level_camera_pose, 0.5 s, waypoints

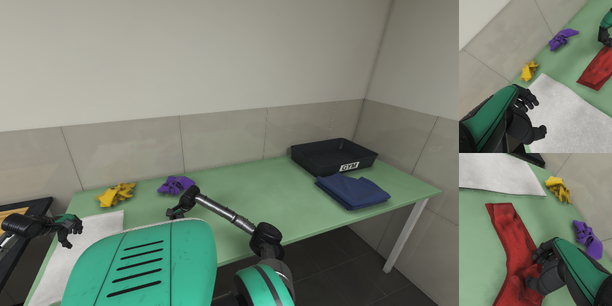R -218 739 719, 13 99 -9, -80 16 58, 34, tips 15 22 125, 21 72 125, 4 71 125, -13 72 122, -28 74 109. L -558 625 554, -2 100 9, 9 9 -99, 44, tips 15 -17 124, 21 -76 125, 4 -76 125, -13 -76 122, -28 -79 109. Base. Camera 774, 0 45 89, 100 -1 0
R446685430513599491420516558034t500500500i500500500m500500500r500500500l500500500 L360656389498600509509509401044t500500500i500500500m500500500r500500500l500500500 B500500500

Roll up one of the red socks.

R453674427504600497419505558034i499500501 Lm500501500
